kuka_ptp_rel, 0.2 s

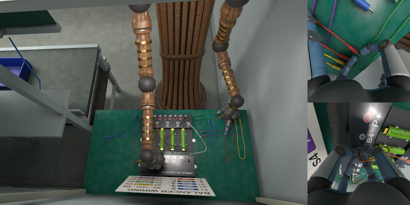R joints -3 39 2 46 8 -87 -146, 795 -170 123, -3 15 -99, -84 54 11, 17, tips 0 -16 178, 18 0 179, -1 20 180, -18 2 179. L joints -5 -12 17 98 5 -83 69, 440 339 2, 5 -2 -100, -16 -99 1, 20, tips 0 19 162, 143 0 160, 0 -21 163, -146 0 157. Torso joints 623. Base. Camera 934 -63 1466, -39 -11 -92, -4 99 -10

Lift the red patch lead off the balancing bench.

R: PTP_REL {A1 0.01, A2 -0.58, A3 -0.16, A4 3.82, A5 0.11, A6 -3.22, A7 0.53}
R: GRIP(27.7)
R: SET_thumb({thumb_x 0.0, thumb_y -7.5, thumb_z 0.3})
R: SET_index({index_x 5.8, index_y 0.1, index_z 0.0})
R: SET_middle({middle_x 1.0, middle_y 5.2, middle_z -1.2})
R: SET_ring({ring_x -6.9, ring_y -1.1, ring_z -0.2})
L: PTP_REL {A1 -0.10, A2 1.69, A3 -0.11, A4 -1.49, A5 -0.51, A6 -0.15, A7 0.17}
L: GRIP(21.2)
